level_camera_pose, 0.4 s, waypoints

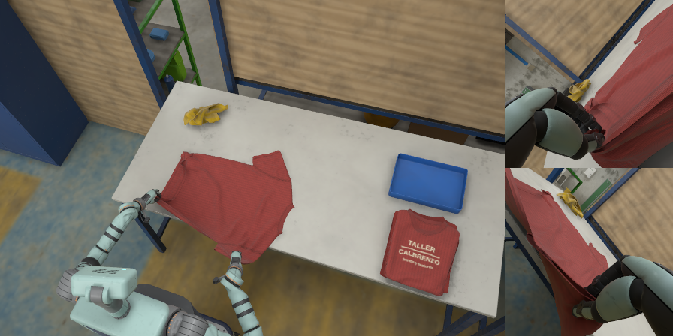R -244 1911 665, 3 96 26, 9 -27 96, 0, tips 13 32 106, 18 42 106, 3 40 105. L -642 1947 1001, 19 92 34, -47 39 -79, 1, tips 15 -33 104, 18 -47 105, 4 -46 104. Base. Camera 2877, -8 86 51, 100 9 0
R439978416503596526509473596000t500500500i500500500m500500500 L340987500519592534453539421001t500500500i500500500m500500500 B500500500

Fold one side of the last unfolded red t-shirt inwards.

R440979419503597525509474596000t502521492i499487494m501495497 L341989503519593532453537420000t500487495i499510496m500504498 B490500500
